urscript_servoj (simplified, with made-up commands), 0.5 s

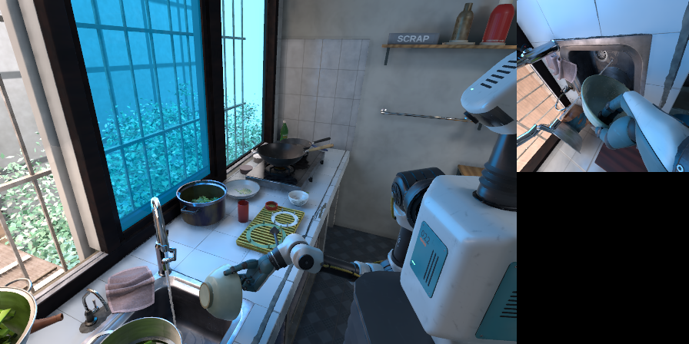R joints -12 10 125 28 -49 156, 476 -211 205, 89 41 20, 22 -2 -97, 0, tips 15 41 123, 22 55 125, 6 55 123, -10 43 56, -22 42 51. Torso joints 432. Base. Camera 351 407 819, 6 -91 -41, -100 -7 2
servoj([-0.2161, 0.1788, 2.1755, 0.4840, -0.8535, 2.7144])
rq_move(255)
set_thumb([0.015, 0.041, 0.123])
set_index([0.022, 0.055, 0.125])
set_middle([0.006, 0.055, 0.123])
set_ring([-0.010, 0.043, 0.056])
set_little([-0.022, 0.042, 0.051])
set_torso([0.432])
set_base([0.000, 0.000, 0.0000])

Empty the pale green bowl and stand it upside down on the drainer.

servoj([-0.2238, 0.1598, 2.1795, 0.4569, -0.8351, 2.7597])
set_thumb([0.016, 0.063, 0.113])
set_index([0.021, 0.046, 0.121])
set_middle([0.006, 0.048, 0.121])
set_ring([-0.011, 0.043, 0.056])
set_little([-0.021, 0.041, 0.051])
set_base([0.000, 0.000, -0.0001])
